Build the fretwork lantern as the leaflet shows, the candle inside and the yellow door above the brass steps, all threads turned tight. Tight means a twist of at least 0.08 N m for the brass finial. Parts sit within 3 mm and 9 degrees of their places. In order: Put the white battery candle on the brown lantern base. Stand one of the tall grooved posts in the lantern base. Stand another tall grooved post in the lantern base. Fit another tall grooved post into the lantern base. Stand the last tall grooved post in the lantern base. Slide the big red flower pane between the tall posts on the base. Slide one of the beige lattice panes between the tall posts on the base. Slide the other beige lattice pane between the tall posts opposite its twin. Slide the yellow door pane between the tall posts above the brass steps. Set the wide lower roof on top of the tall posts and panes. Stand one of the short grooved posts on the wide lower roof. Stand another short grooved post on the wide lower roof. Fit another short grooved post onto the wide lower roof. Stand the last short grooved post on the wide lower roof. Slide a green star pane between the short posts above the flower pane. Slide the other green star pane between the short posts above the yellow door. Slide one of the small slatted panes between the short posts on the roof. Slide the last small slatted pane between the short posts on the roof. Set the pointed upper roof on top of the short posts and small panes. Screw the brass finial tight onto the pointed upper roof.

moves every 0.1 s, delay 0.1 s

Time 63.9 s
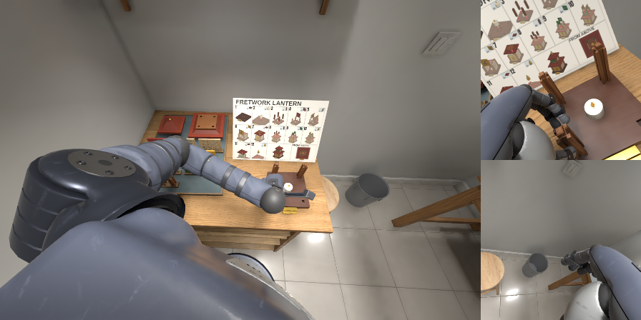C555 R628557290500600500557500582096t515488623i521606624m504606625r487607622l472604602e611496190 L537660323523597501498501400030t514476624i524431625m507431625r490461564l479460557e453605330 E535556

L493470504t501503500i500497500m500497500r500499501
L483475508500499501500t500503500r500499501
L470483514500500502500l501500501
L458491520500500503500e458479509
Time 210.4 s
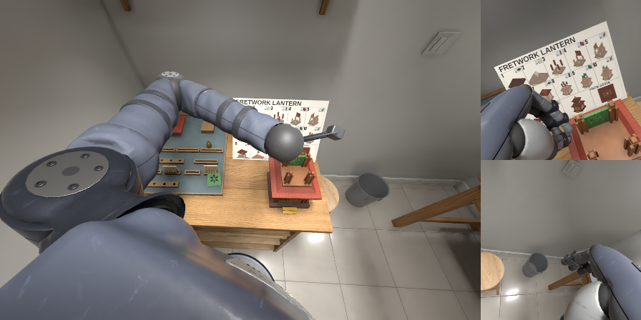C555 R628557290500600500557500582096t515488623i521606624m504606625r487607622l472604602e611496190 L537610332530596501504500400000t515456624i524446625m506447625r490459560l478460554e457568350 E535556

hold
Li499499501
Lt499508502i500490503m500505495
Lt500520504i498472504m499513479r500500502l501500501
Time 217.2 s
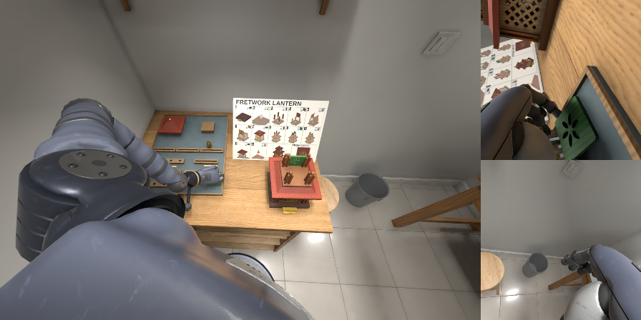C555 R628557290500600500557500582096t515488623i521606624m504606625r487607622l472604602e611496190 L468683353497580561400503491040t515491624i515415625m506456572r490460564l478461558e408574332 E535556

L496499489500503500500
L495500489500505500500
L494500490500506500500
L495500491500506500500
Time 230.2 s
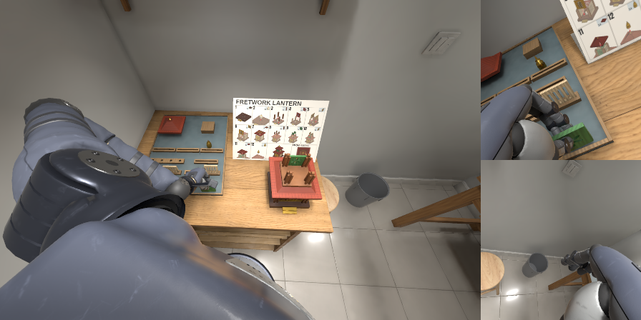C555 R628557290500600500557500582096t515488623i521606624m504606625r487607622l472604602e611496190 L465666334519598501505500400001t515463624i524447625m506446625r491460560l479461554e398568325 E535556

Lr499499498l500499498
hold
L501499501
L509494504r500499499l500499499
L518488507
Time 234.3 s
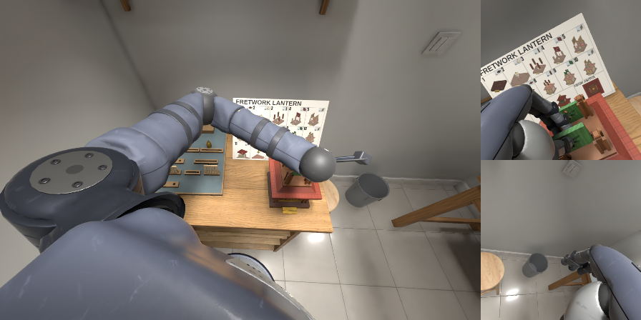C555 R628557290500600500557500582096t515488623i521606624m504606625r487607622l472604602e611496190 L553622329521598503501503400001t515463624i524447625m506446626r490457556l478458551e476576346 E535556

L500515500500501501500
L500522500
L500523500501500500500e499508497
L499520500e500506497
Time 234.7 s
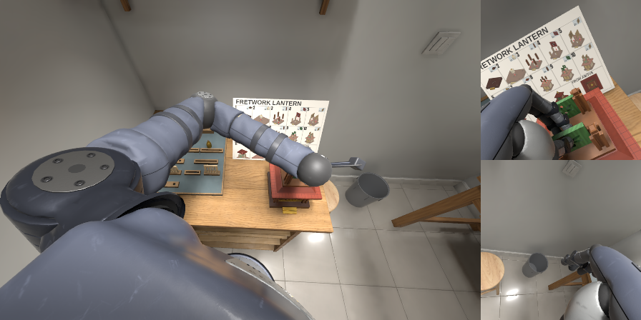C555 R628557290500600500557500582096t515488623i521606624m504606625r487607622l472604602e611496190 L553629329520598503500503400001t515463624i524447625m506446626r490457556l478458551e475578345 E535556

L499515500
L500512500
L500509500
L500505500
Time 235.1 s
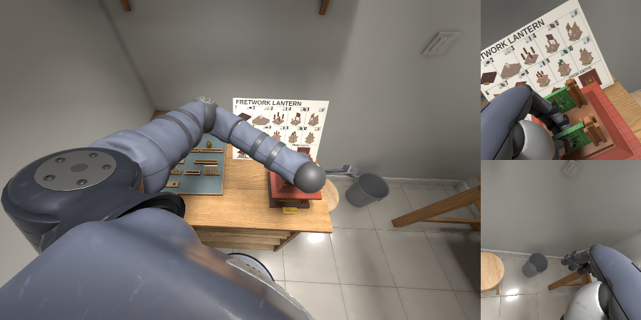C555 R628557290500600500557500582096t515488623i521606624m504606625r487607622l472604602e611496190 L553636329520598504501504400001t515463624i524447625m506446626r490457556l478458551e475581344 E535556

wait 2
Lt501493498i499504498m500504498
Lt499500500i500501500m500501500
Lt500501500i500498500m500498500
Lt500502500i500497500m500497500
Lt500503500i500496500m500496500
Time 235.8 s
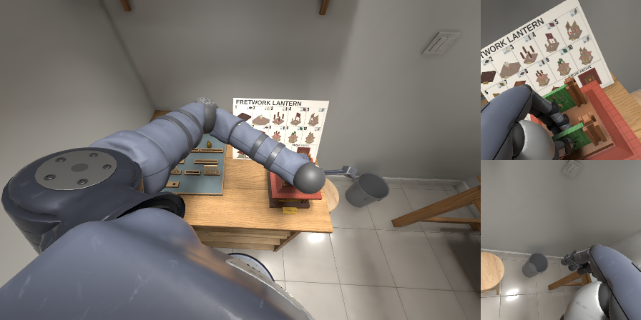C555 R628557290500600500557500582096t515488623i521606624m504606625r487607622l472604602e611496190 L553636329520598504501504400004t515465624i524446626m506445626r490457556l478458551e475582343 E535556

Lt500505500i500493500m500493500r500501502l500501501
Lt500503500r500503503l500500503
Lr500502506l500501504
Lr500501504
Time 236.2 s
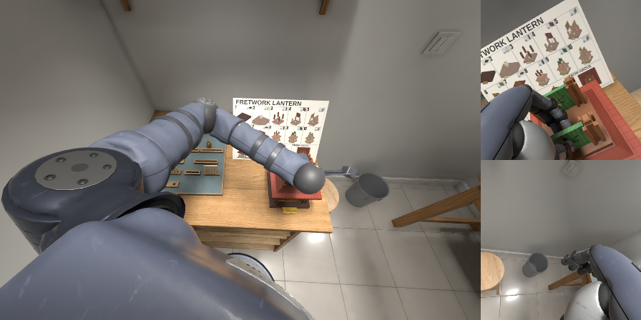C555 R628557290500600500557500582096t515488623i521606624m504606625r487607622l472604602e611496190 L553636329520598504501504400015t515469624i524439625m506438626r490459558l478459552e475582343 E535556

Ll501503504
L500494500r500500502l501502503
L500483500l501501503
L497472501t500503500i500497500m500497500r500500502
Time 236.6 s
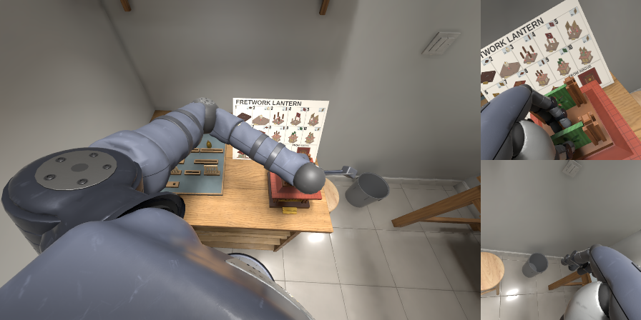C555 R628557290500600500557500582096t515488623i521606624m504606625r487607622l472604602e611496190 L553636329520598504501504400016t515469624i524438625m506437626r490460562l479461557e475582343 E535556

L493465501500500501500r500500502e498482508
L484468504500500502500r500500502l500500501e490481510
L470479507499500503500r500500502e475486510
L457493510499499504500e463492508
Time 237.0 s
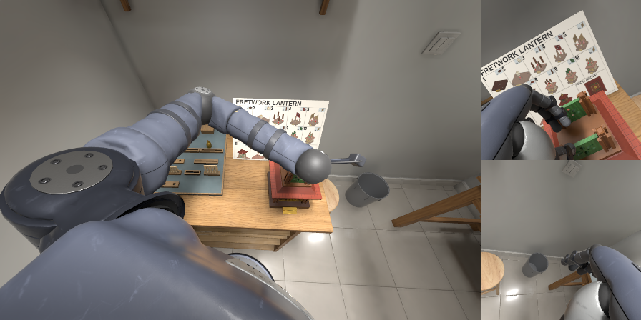C555 R628557290500600500557500582096t515488623i521606624m504606625r487607622l472604602e611496190 L549622330519598504500504400021t515471624i524435625m506435626r490460565l479461559e473575347 E535556

L450504512500499504500e455495506
L448512512500499505500e450496504
L448516512499500505500e449496499
L449517511499500505500e449495495
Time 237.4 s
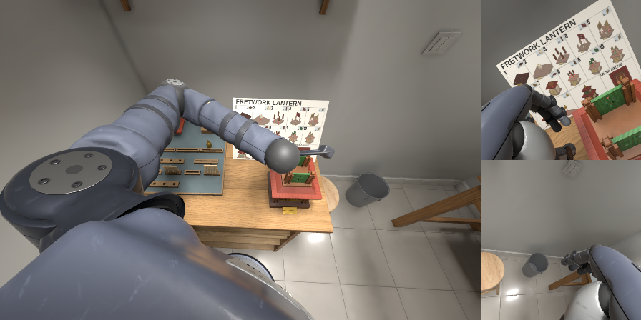C555 R628557290500600500557500582096t515488623i521606624m504606625r487607622l472604602e611496190 L529623334513599504501504400022t515472624i524435625m506434626r490460566l479461560e455572349 E535556

L450517511499499505500e448495492
L450516512500499504500e449491489
L449517512500499504500
L449517512500500505500
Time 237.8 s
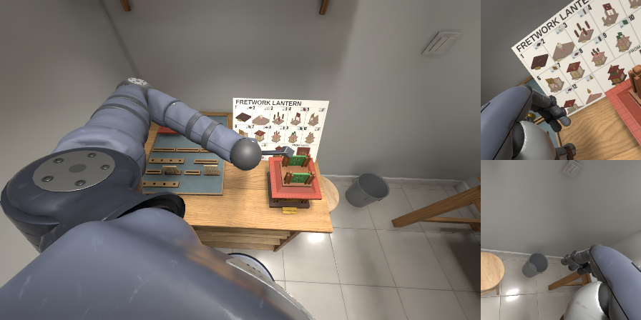C555 R628557290500600500557500582096t515488623i521606624m504606625r487607622l472604602e611496190 L507630339507600503502503400022t515472624i524435625m506434626r490460566l479461560e432570346 E535556

L449517512499500505500
L449517511499499505500
L449517511500499504500
L449517511500499504500
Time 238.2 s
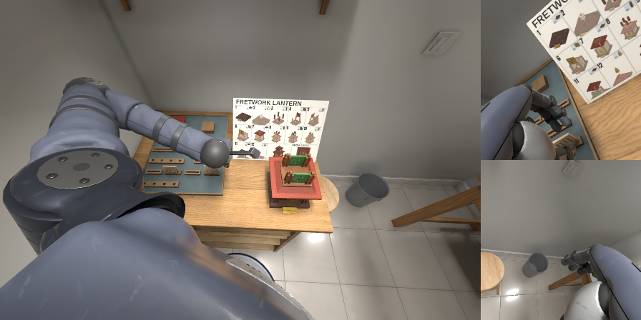C555 R628557290500600500557500582096t515488623i521606624m504606625r487607622l472604602e611496190 L485637344500600502502502400022t515472624i524435625m506434626r490460566l479461560e411564337 E535556

L450517512499499505500
L450517512499499505500
L449517512500500504500
L449516512500500504500
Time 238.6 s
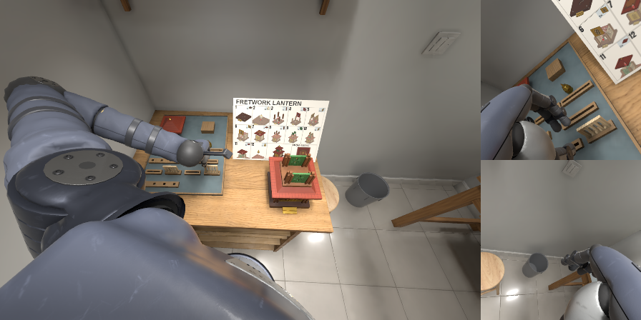C555 R628557290500600500557500582096t515488623i521606624m504606625r487607622l472604602e611496190 L463645349493600501503501400022t515472624i524435625m506434626r490460566l479461560e397557326 E535556

L449516512499499505500
L450517511499499505500
L450518512500499504500
L452519511500499504500
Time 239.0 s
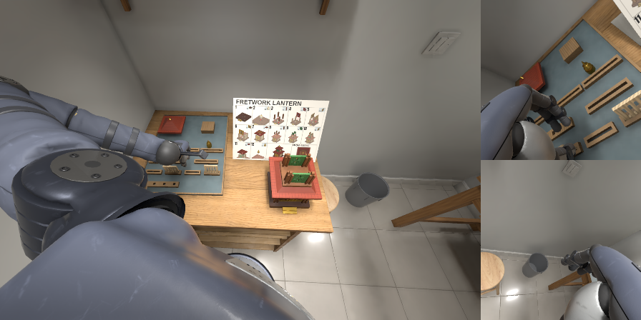C555 R628557290500600500557500582096t515488623i521606624m504606625r487607622l472604602e611496190 L440652354486599500504500400022t515472624i524435625m506434626r490460566l479461560e389550318 E535556

L455522510500499504500
L466523508500500503500
L480521505500500502500
L492515502
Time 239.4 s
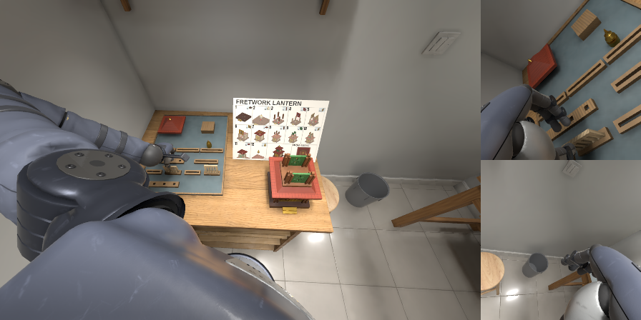C555 R628557290500600500557500582096t515488623i521606624m504606625r487607622l472604602e611496190 L422661359481598499505500400022t515472624i524435625m506434626r490460566l479461560e388549316 E535556

L498507501
L500501500
hold
hold
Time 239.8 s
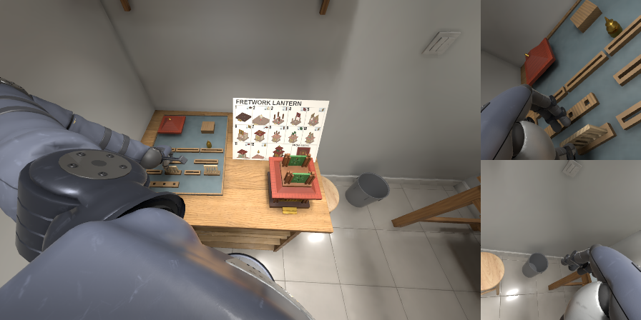C555 R628557290500600500557500582096t515488623i521606624m504606625r487607622l472604602e611496190 L419665359480598499505500400022t515472624i524435625m506434626r490460566l479461560e389551318 E535556

L500500500
L500502500
L500509501
L499516502
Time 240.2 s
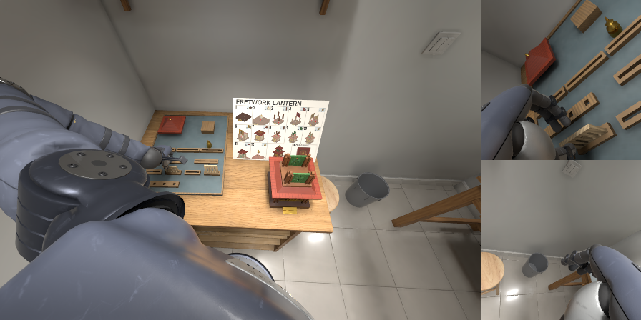C555 R628557290500600500557500582096t515488623i521606624m504606625r487607622l472604602e611496190 L419666359480598499505500400022t515472624i524435625m506434626r490460566l479461560e389551318 E535556

L499518501
L499517500
L500510500
hold
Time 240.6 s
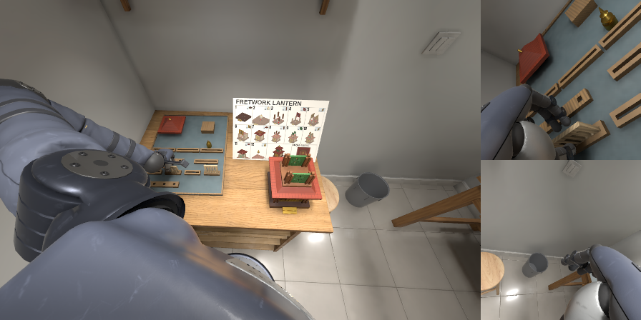C555 R628557290500600500557500582096t515488623i521606624m504606625r487607622l472604602e611496190 L419673360480598499505500400022t515472624i524435625m506434626r490460566l479461560e392556321 E535556

hold
Lt500496501i500505500m500505500
L500500500m500506500
Lt500495500i500506500m500506500
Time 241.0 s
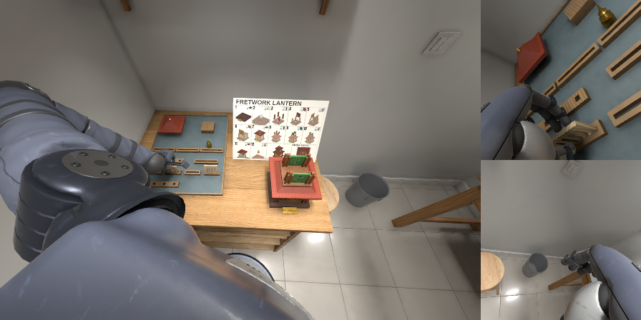C555 R628557290500600500557500582096t515488623i521606624m504606625r487607622l472604602e611496190 L419673360480598499505500400020t515471624i524436626m506436626r490460566l479461560e393556322 E535556

Lt500494500i500506500m500506500
Lt500494500i500506500m500506500
Lt500494500i500506500m500506500
Lt500494499i500506499
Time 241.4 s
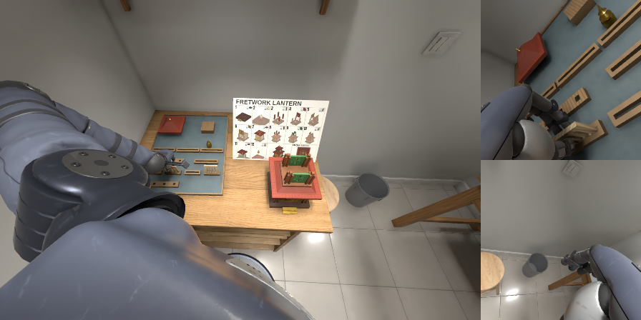C555 R628557290500600500557500582096t515488623i521606624m504606625r487607622l472604602e611496190 L419674360480598499505500400005t515464625i524444626m506444626r490460566l479461560e393556321 E535556

Lt500493498i499503499m500503498
Lt501488495i498504497m500505496r500500497l500499498
Lt502483493i498506497m499507495l501500497
L500499500t502485494r500500497l501499497
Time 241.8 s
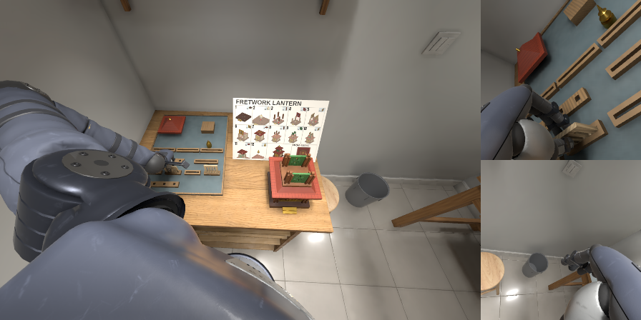C555 R628557290500600500557500582096t515488623i521606624m504606625r487607622l472604602e611496190 L419674360480598499505500400002t515463625i524446626m507445626r490460565l479461559e393556322 E535556

L500493500r500500497l501499497
L500485499r500500497
L503477499500501500500r500500497l500500498
L508472498500503500500
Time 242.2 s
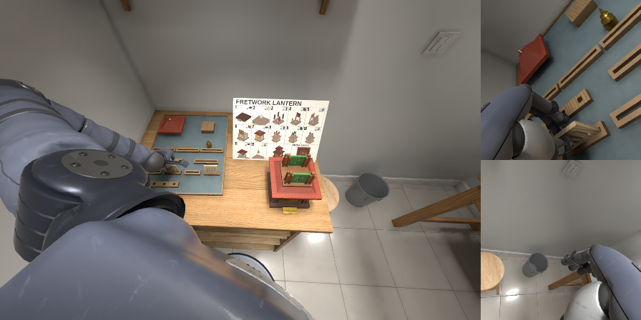C555 R628557290500600500557500582096t515488623i521606624m504606625r487607622l472604602e611496190 L419671360480598499505500400001t515462624i524446625m506445625r490460561l479460555e391554320 E535556

L520471496500507500500m500507497r500499497l500500498
L532473493500511500500
L542476492500515500500
L548478492499517500500i498508497r499499498l500499498
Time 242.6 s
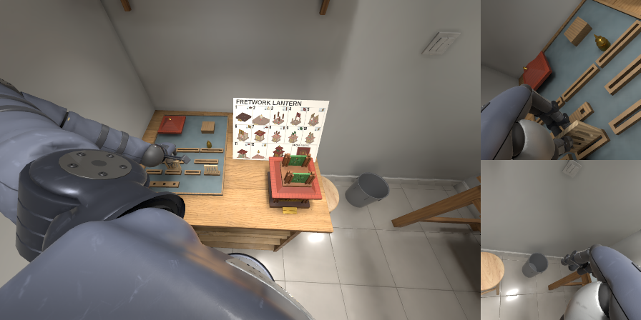C555 R628557290500600500557500582096t515488623i521606624m504606625r487607622l472604602e611496190 L427659358480598502495501400001t515462624i524445625m506445625r491459558l479460553e388548316 E535556

L550480491500518500500
L550480491500518500500
L549480491500518500500r500498499l500499500
L549480491500518500500
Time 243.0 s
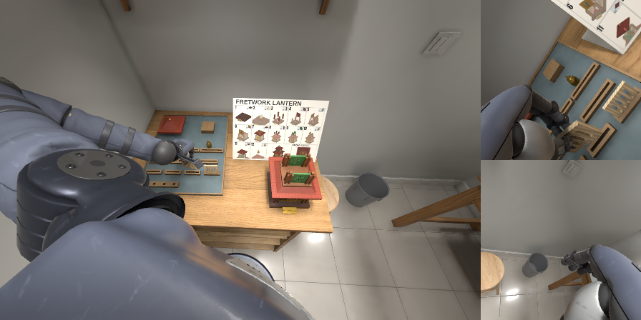C555 R628557290500600500557500582096t515488623i521606624m504606625r487607622l472604602e611496190 L448650355481598506469500405001t515462624i524446625m506445625r490458556l478459551e389549317 E535556

L549480490500518500500
L550479491500518500500
L550479491500518499500e514510517
L549480491499518499500e519507520
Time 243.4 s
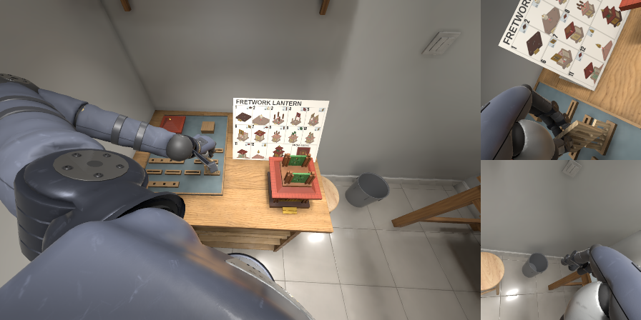C555 R628557290500600500557500582096t515488623i521606624m504606625r487607622l472604602e611496190 L469641351483598511445500417001t515462624i524446625m506445625r490457556l478458551e393554322 E535556

L549480491500518500500
L549480491500518500500
L549480491500518500500
L549479491500518499500
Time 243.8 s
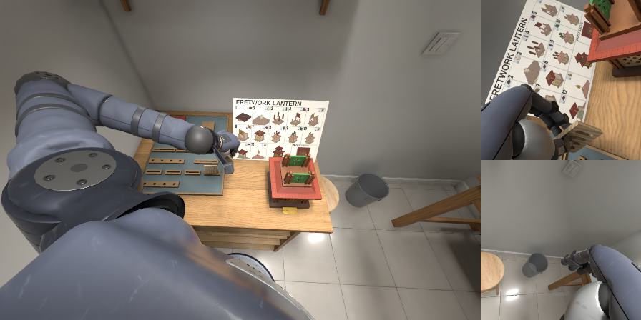C555 R628558290500600500557500582096t515488623i521606624m504606625r487607622l472604602e611496190 L491632347487598515424500434001t515462624i524446625m506445625r490457556l478458551e403558332 E535556

L549479491500518499500e534501523
L549479491500518500500
L549479491500518500500
L549480491499518500500
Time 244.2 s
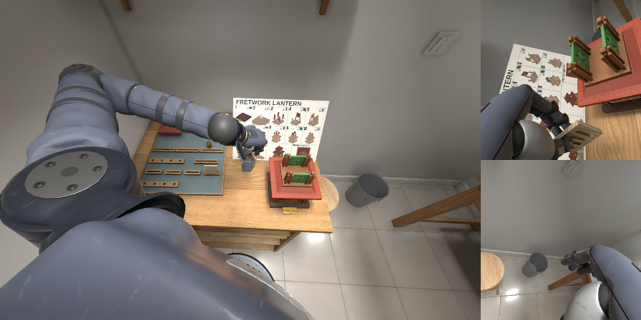C555 R628557290500600500557500582096t515488623i521606624m504606625r487607622l472604602e611496190 L512623343491598518410500457001t515462624i524446625m506445625r490457556l478458551e417559342 E535556

L548480491500518500500
L547481492500517499500
L541487493500515499500t501487495e534492511
L532495494500512499500
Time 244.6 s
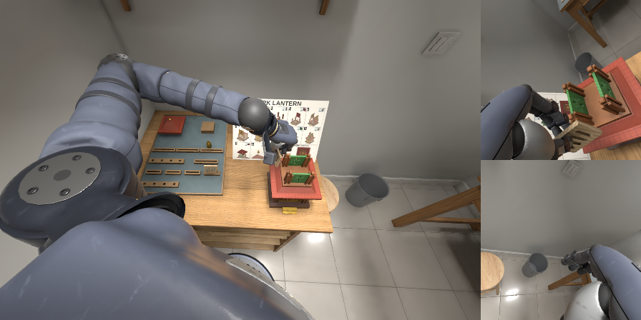C555 R628557290500600500557500582096t515488623i521606624m504606625r487607622l472604602e611496190 L533615340496598520402500483001t515462624i524446625m506445625r490457556l478458551e434557349 E535556

L521505496500508500500
L511511498500504500500
L503509499
hold
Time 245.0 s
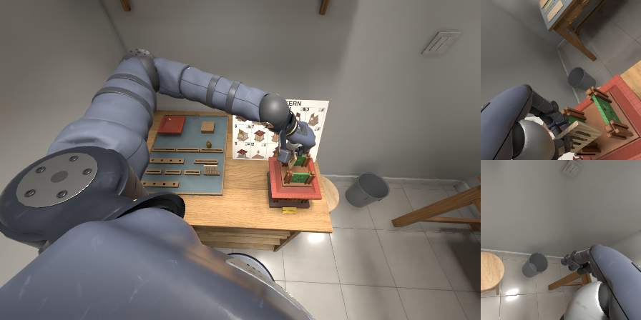C555 R628557290500600500557500582096t515488623i521606624m504606625r487607622l472604602e611496190 L544616338499598520400499495001t515462624i524446625m506446625r490457556l478458551e444557351 E535556

hold
hold
L501501501498503498500
L501503502497506496500
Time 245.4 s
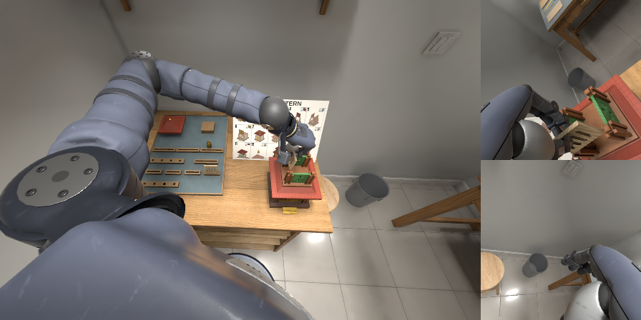C555 R628557290500600500557500582096t515488623i521606624m504606625r487607622l472604602e611496190 L544616338499598520400500496001t515462624i524446625m506446625r490457556l478458551e444557351 E535556

L500505503497505496500
L499507502498503498500
L499509501499502499500
L500511500
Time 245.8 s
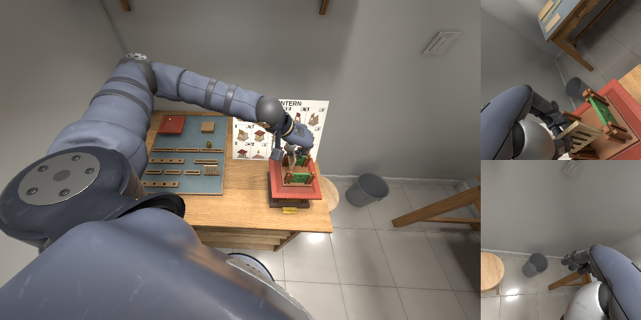C555 R628557290500600500557500582096t515488623i521606624m504606625r487607622l472604602e611496190 L544619338505599516400504502001t515462624i524446625m506446625r490457556l478458551e441558350 E535556

hold
L500503499
L500500500
hold
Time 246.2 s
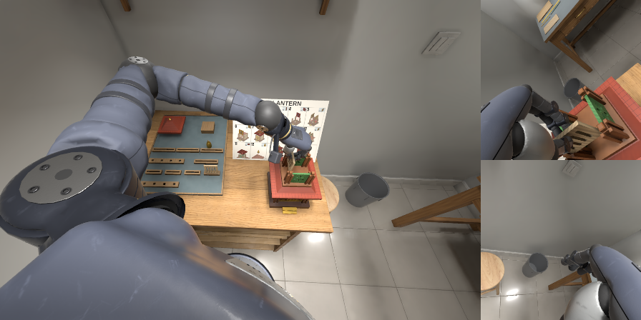C555 R628557290500600500557500582096t515488623i521606624m504606625r487607622l472604602e611496190 L544622338505599516400505503001t515462624i524446625m506446625r490457556l478458551e441560350 E535556

L500500500
L500507500
L500515500
L500521500
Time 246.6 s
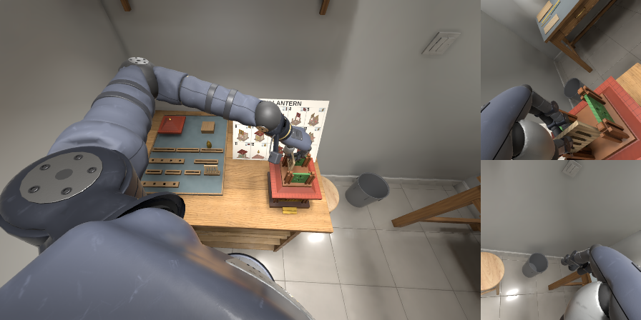C555 R628557290500600500557500582096t515488623i521606624m504606625r487607622l472604602e611496190 L544623339505599516400505503001t515462624i524446625m506446625r490457556l478458551e441561350 E535556

L500524500
L500521500
L499516500
L499511500
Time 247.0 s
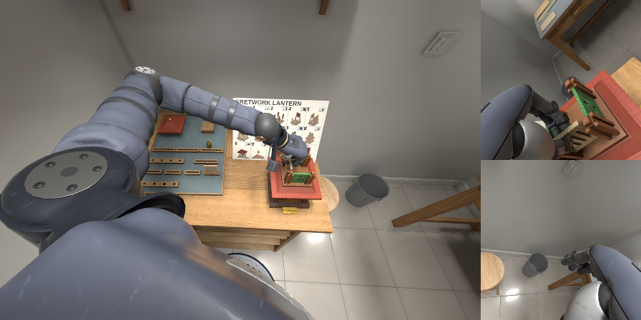C555 R628557290500600500557500582096t515488623i521606624m504606625r487607622l472604602e611496190 L544632338505599516400505503001t515462624i524446625m506446625r490457556l478458551e442566349 E535556

L500509499e502502500
hold
L500503500
Lm499506498
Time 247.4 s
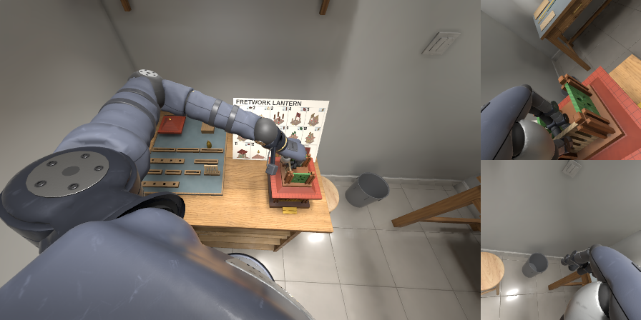C555 R628557290500600500557500582096t515488623i521606624m504606625r487607622l472604602e611496190 L544635339506599516400505503001t515462624i524446625m506446625r490457556l478458551e443567349 E535556

hold
Lt501490497i499506498m500504498
Lt500497499i500502499m500502499
Lt500501500i500499500m500499500
Lt500502500i500498500m500498500
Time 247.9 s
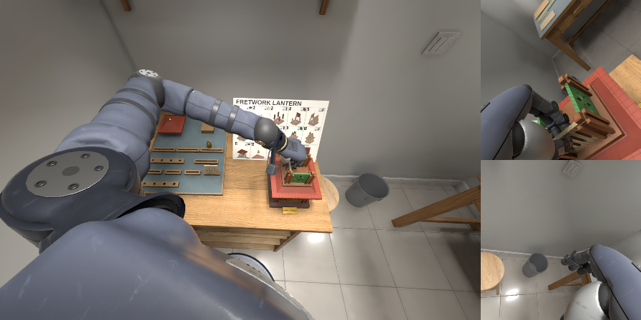C555 R628557290500600500557500582096t515488623i521606624m504606625r487607622l472604602e611496190 L545635339506599516400505503002t515463624i524446625m506445625r490457556l478458551e443567350 E535556

Lt500503500i500496500m500496500
Lt500504500i500496500m500496500
Lt500504500i500494500m500495500r500502504l501502503
Ll500501503
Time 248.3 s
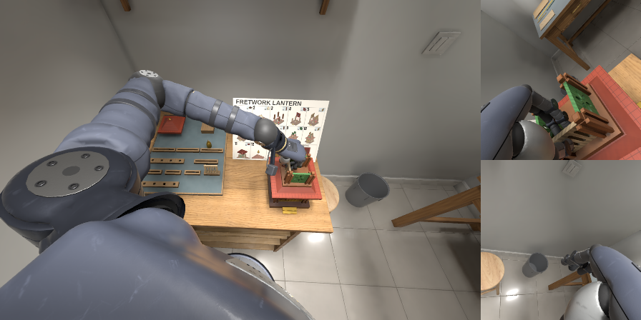C555 R628557290500600500557500582096t515488623i521606624m504606625r487607622l472604602e611496190 L544636338505599516400505503009t514466624i524442625m506442625r490457556l478458551e443567349 E535556

Lr500502506l500502505
Lm500499500l500501503
L500498500r500500504
L500489500r500500502l501500502
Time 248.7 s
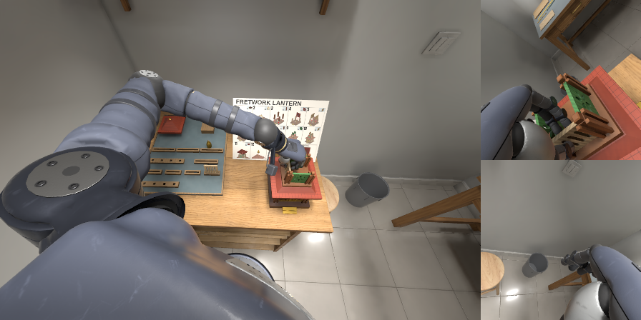C555 R628557290500600500557500582096t515488623i521606624m504606625r487607622l472604602e611496190 L544636338505599516400505503015t514469624i524438625m506438625r490459562l478460556e443567349 E535556

L499479500t500503500i500497500m500497500r500500502
L497474500500499500500r500500502
L494475499500497500500l500500502
L487484498499493500500m500499500r500501501
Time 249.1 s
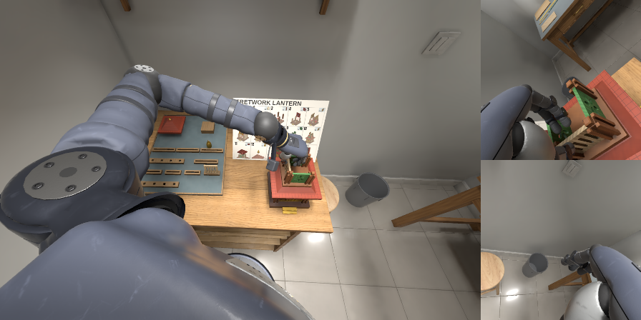C555 R628557290500600500557500582096t515488623i521606624m504606625r487607622l472604602e611496190 L544629338505599516400505502020t514471624i524436625m506436625r490459565l479460558e441563350 E535556

L479496497498488500500
L472506497498484500500
L468512497499482500500
L466515498498482500500
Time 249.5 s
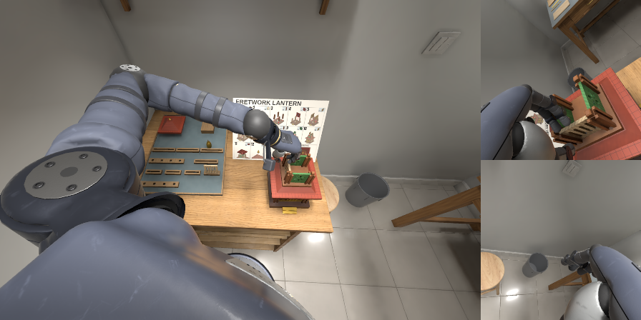C555 R628557290500600500557500582096t515488623i521606624m504606625r487607622l472604602e611496190 L535626337503599515401505486021t514471624i524435625m506435625r490460566l478461560e433564348 E535556

L467515499498482501500e477506490
L467515501498481501500e479503490
L468515502498481500500
L468515503498481500500
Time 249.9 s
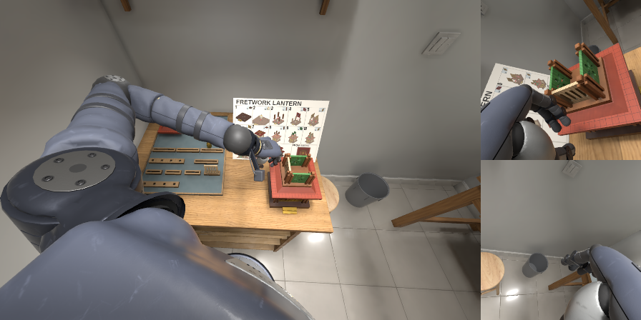C555 R628557290500600500557500582096t515488623i521606624m504606625r487607622l472604602e611496190 L521632337499599512409504459021t514471624i524435625m506435625r490460566l478461560e423567343 E535556

L468514504498482500500
L468514506499482499500
L469515507499481499500
L469515508498481500500
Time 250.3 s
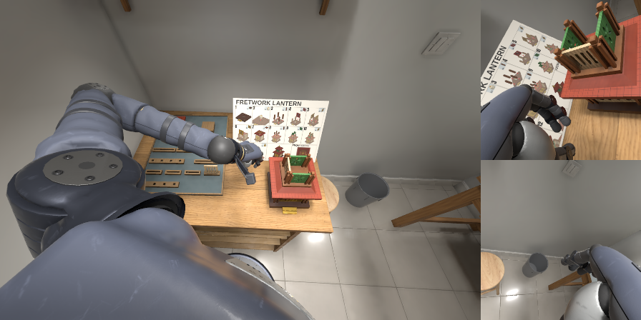C555 R628558290500600500557500582096t515488623i521606624m504606625r487607622l472604602e611496190 L507639339497600509423503436021t514471624i524435625m506435625r490460566l478461560e414568338 E535556

L469515510498482500500
L470515512498482499500
L471514513499481499500
L470514514499481499500
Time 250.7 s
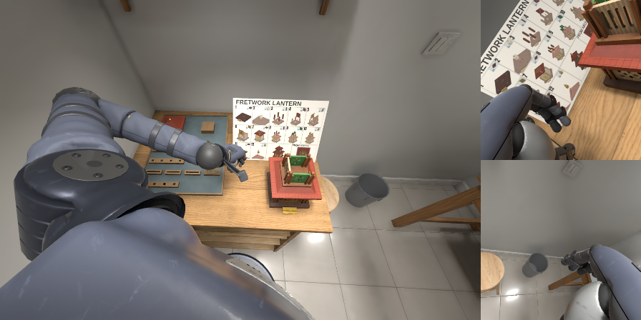C555 R628558290500600500557500582096t515488623i521606624m504606625r487607622l472604602e611496190 L494645343496600505444502417021t514471624i524435625m506435625r490460566l478461560e407568333 E535556

L470515515499481499500
L471515517499481499500
L472514518499482499500
L472514520499482499500e496495498
